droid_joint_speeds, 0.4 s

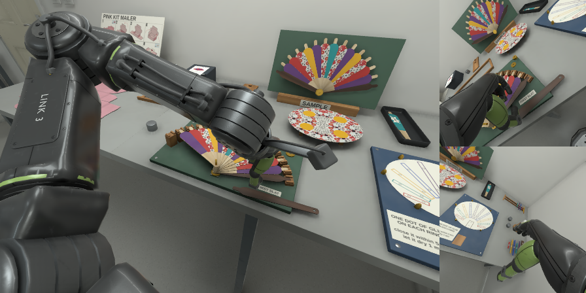R joints 143 63 -97 85 97 -98 22, 440 -386 1163, 0 0 -100, 100 0 0, 96, tips 15 -12 123, 21 106 124, 4 106 125, -13 107 122, -28 104 102. L joints 127 46 -109 137 76 -81 96, 385 144 922, 0 1 -100, -100 -8 0, 17, tips 17 -25 107, 17 -69 108, 6 -43 74, -10 -40 66, -21 -39 60. Torso joints 273. Base. Head 35 40. Camera 90 49 1252, 63 44 -64, 58 -82 0

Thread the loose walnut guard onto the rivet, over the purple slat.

[0.00, -0.01, 0.00, 0.00, 0.00, 0.00, 0.01, 0.00, 0.000, 0.000, 0.000, 0.000, 0.000, 0.000, 0.000, 0.000, 0.000, 0.000, 0.000, 0.000, 0.000, 0.000, 0.000, -0.17, -0.42, -0.06, -0.04, -0.13, -0.07, 0.56, 0.83, 0.000, 0.000, 0.000, 0.000, 0.000, 0.000, 0.000, 0.000, 0.000, 0.000, 0.000, 0.000, 0.000, 0.000, 0.000, 0.000, 0.000, 0.000, 0.000, 0.00, 0.00]
